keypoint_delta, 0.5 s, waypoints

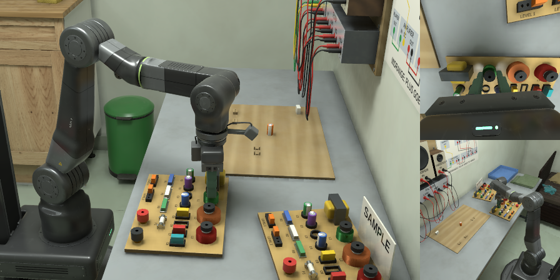R 10 685 1095, 0 100 0, 3 0 -100, 31. Base. Camera 735, 0 46 89, 100 -1 0

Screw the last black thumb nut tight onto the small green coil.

R500500499454499469546500534 B500500500
